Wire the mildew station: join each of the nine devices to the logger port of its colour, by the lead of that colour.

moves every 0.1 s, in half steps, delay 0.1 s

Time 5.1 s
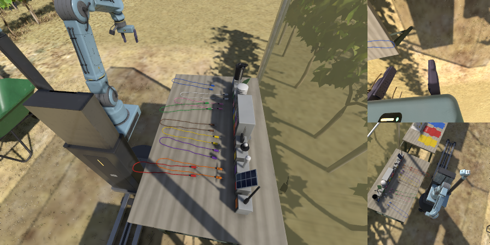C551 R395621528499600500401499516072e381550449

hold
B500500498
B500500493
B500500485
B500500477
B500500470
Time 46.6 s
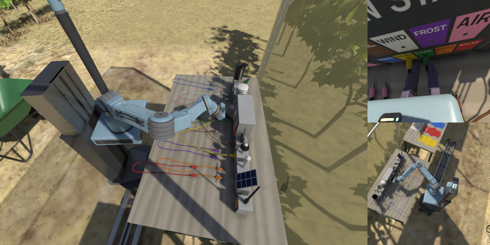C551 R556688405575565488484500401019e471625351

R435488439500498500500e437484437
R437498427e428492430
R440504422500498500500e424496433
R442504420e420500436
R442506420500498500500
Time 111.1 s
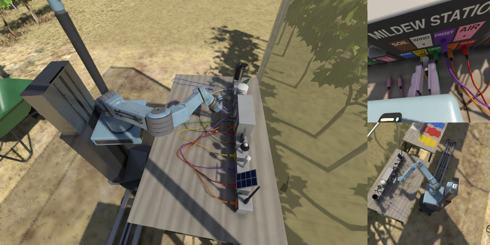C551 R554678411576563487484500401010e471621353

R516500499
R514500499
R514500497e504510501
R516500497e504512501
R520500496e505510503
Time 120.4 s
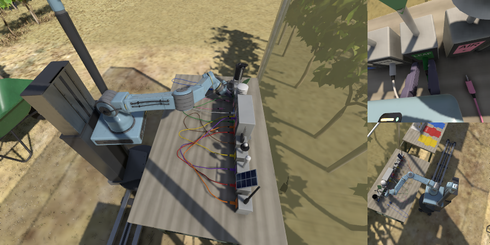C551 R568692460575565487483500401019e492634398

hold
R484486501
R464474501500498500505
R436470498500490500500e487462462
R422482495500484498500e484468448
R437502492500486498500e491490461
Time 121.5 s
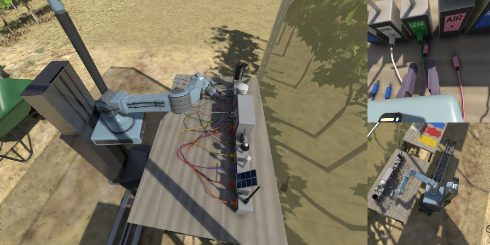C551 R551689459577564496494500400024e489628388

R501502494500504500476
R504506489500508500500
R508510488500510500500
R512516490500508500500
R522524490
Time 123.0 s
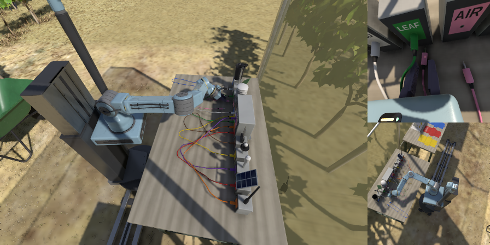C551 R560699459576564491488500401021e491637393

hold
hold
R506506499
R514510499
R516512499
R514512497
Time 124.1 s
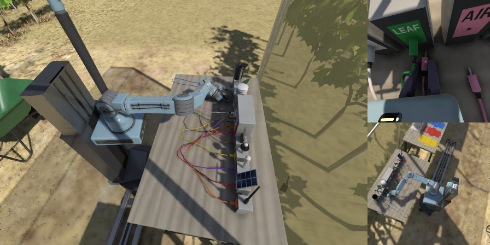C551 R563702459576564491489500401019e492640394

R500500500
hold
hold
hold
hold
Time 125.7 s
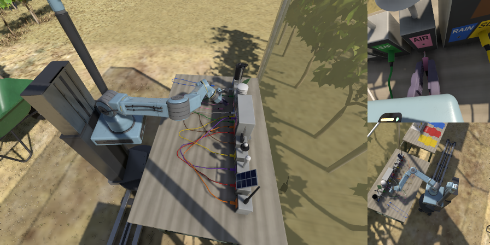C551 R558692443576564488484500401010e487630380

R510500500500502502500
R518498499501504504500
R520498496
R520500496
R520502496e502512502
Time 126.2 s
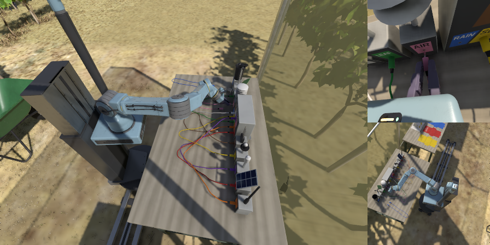C551 R562692442575565487482500402010e487630381

R520500496e502512500
R526500495e503510504
R529500494e503508506
Re503508504
hold
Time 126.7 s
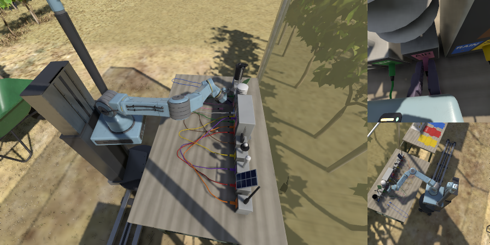C551 R566692442574566487482500402010e488632382

R509500496
R502500498
R500500498
R496500499
hold
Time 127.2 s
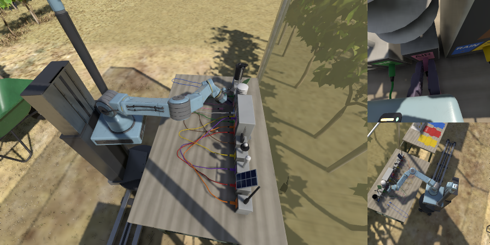C551 R566692442575565487483500402010e488632382

hold
hold
R496500501498500500510
R496500501498500500508
hold
R500500500
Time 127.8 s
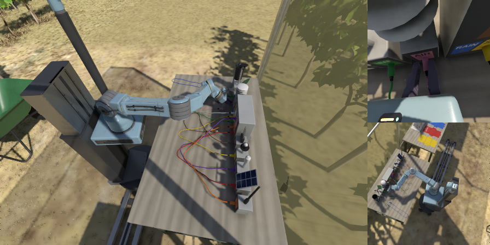C551 R565692442575565487483500402019e488632382

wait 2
R484488501
R467474506
R455470529500502500500e496468511
R452476556500506500500e505474538
R455486582500508500500e513480567
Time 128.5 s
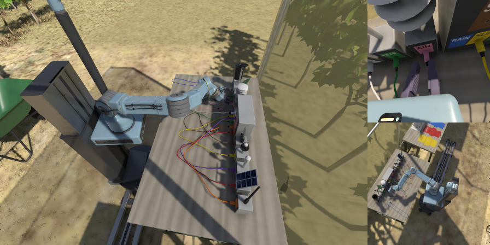C551 R559688444575565486482500402019e487627382

R460494591502508500500e514484583
R464502597500508500500e513494591
R465504594500508500500e510496596
R464508597500508500500e507500599
R465514594500508500500e502506597
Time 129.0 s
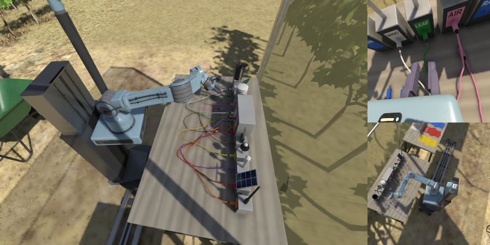C551 R548687468574565481475500403019e490624404

R465520592500508500500e500518598
R465522592500506500500e496522596
R465524592500506500500e490522598
R466524588502508500500e486522594
R474522566e487522572
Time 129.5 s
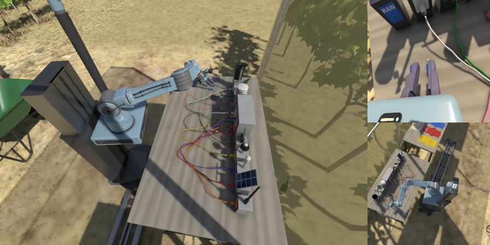C551 R538692494572565476468499405019e490628431

R482520544500502500500e489516549
R494512520e494508523
R497502507e499504506
hold
hold
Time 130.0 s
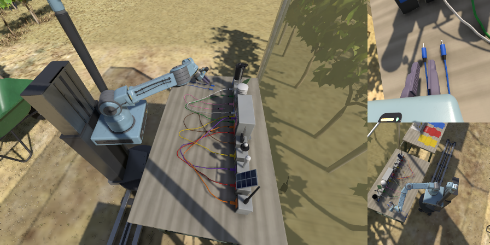C551 R534696504572564474466500406019e487632442

R516506497500502500500
R529514494500506500500
R533520494
R529520494500504498500
R519520494
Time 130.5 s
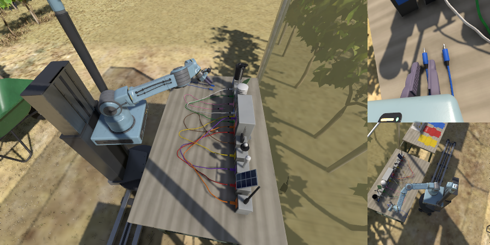C551 R539698503571565472463500407019e487635443

R509522496e503522495
R504512497
hold
hold
R500500500500500500481
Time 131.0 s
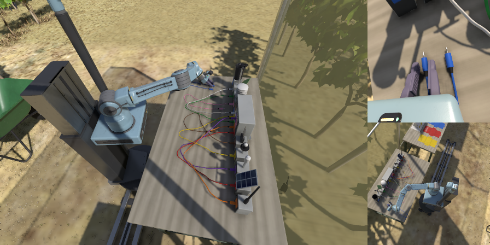C551 R542702502571564471462500407019e488639443

hold
hold
hold
hold
hold
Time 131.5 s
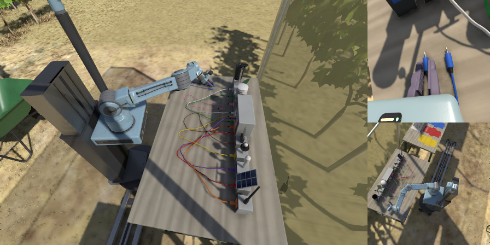C551 R542702502571564471462500407010e488639443

hold
hold
R498480500
R502460500500498500500
R535454493500490500500
R573466488500482500500e510502466
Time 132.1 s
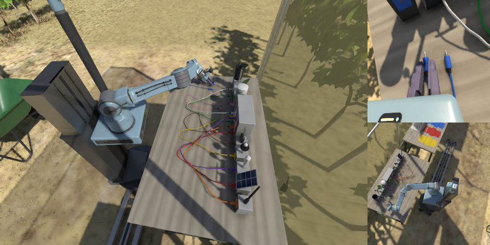C551 R543697503572564472464500407010e488636443

R595478484500476500500e513518463
R593490484500476498500e510522469
R577494487500480498500e508524480
R555498491500486498500e504516489
R527500495500492500500e503510495
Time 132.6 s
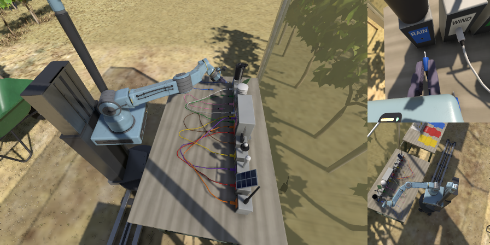C551 R565693499575564485481500402010e490639436

R508498498e501504496
Re500498498
R500500500
hold
hold
hold
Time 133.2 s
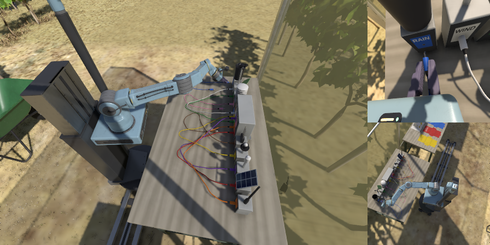C551 R567692498576564487484500401010e490640435

R508502498
R518502497500500502500
R518502497501500504500
R514500499
R514500499
R514500497
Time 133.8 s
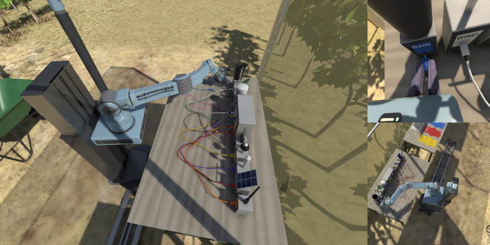C551 R571693498575565487483500401010e490641436

R515500495
R519500494
R523500494
R523500494
R519500494
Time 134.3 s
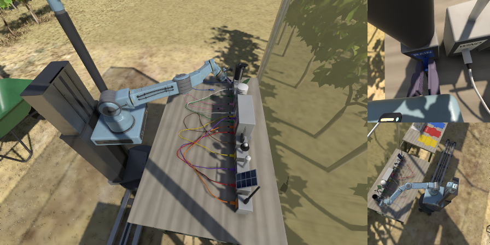C551 R574693497574566488484500401010e490643438

R518500497
hold
R516500497
R510500498
R502500500
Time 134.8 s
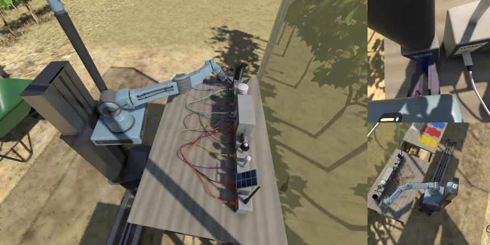C551 R575693497574566488484500401010e490643439

R500500500
R498500500
hold
hold
R496500501500500500510
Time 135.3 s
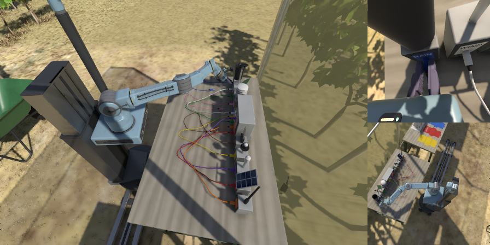C551 R575693497575565488483500401010e490643438

R496500501500500500508
hold
hold
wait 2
R488488500
R472478501
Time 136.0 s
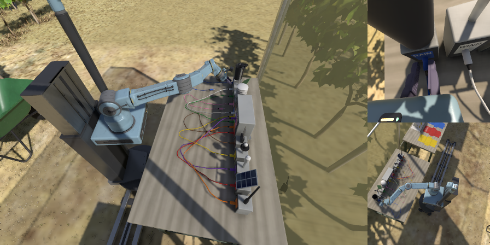C551 R574693497575565487483500401019e490642438

R451470499e503466465
R434474496500498500500e504458456
R422490488500494500500e504460446
R417514481500492500500e504472448
R417528479500490500500e505484450
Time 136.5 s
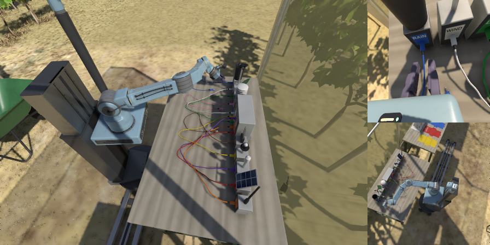C551 R559687496575565490486500401019e491633428

R417526479500490500500e502484459
R415526480500490500500e500482467
R423526482500492498500e499490476
R442524485500494500500e501498484
R460520491e500500492
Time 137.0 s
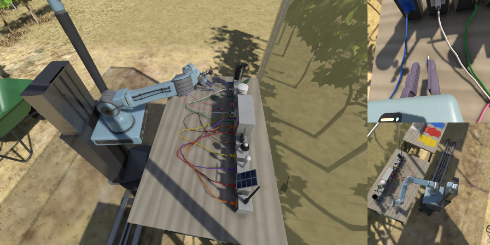C551 R537693491577564497495501400019e491628418

R481510496
R494506499498500500500
hold
hold
R515504501500498500500
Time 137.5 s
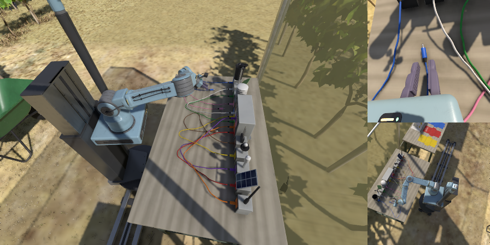C551 R532696490577564498497500400019e491628417

R529510505500496500500
R533518504500496500500
R529520503500496500500
R521520502e505528495
R510520500e504524499
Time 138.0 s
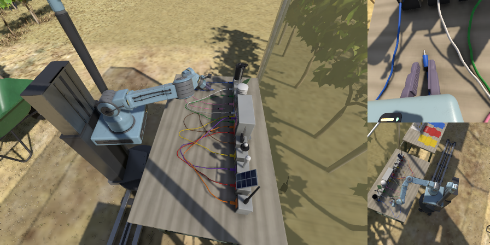C551 R538699491577564500500500400019e492632416

R504512499
hold
hold
R500500500500500500481
hold
hold
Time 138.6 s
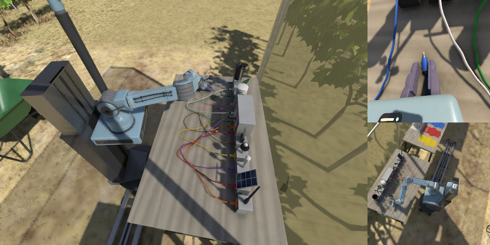C551 R539702491577564500500500400019e493635416

hold
hold
hold
hold
hold
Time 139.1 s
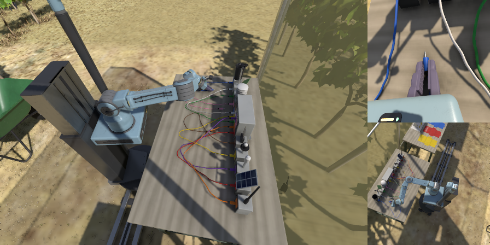C551 R539702491577564500500500400010e493635416

R496480501
R495458495
R502444469500502500500e494458467
R515446438500504500500e491456443
R521458417500506500500e490464429
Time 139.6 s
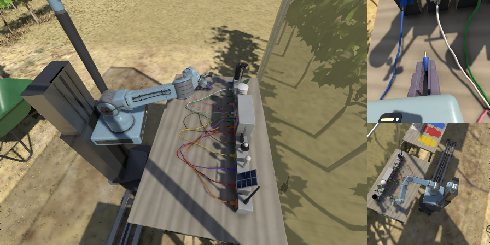C551 R539694488577564499499500400010e492629413

R525472406500508500500e489476421
R528480401500508500500e487482419
R526484401500506500500e483484420
R526488401500506500500e481490422
R527494397500508500500e479496423
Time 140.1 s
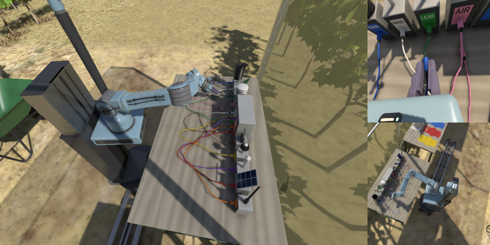C551 R546686463577564495493500400010e488622392

R527496399500508500500e475496425
R527500397498508500500e474498428
R526510401498506500500e477510433
R524522412500506500500e481520443
R517532438
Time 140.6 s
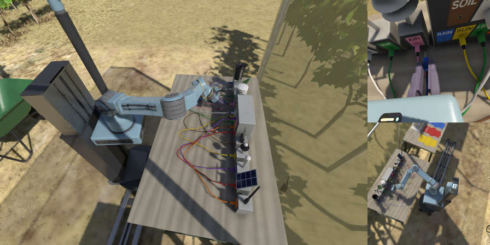C551 R553686435576564490487500401010e482622372

R510532466500502500500
R505522485500502500500
hold
hold
hold
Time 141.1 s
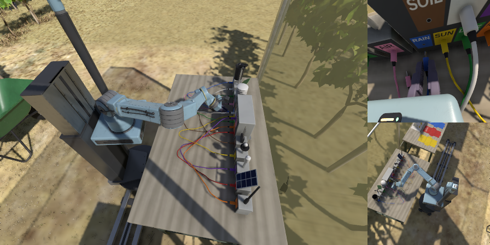C551 R556692426576564488484500401010e480627366

R510498498500500502500
R520496498501500504500
R520498498
R518498497
R517500495
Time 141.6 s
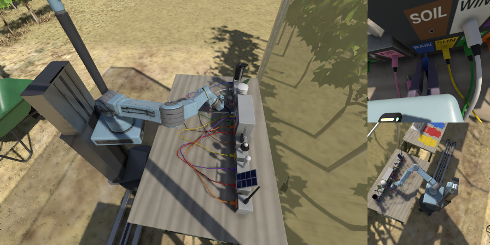C551 R559692425575566488484500401010e481626367

R520500496e505512503
R526500495
R527500495
R526498495
R520498496
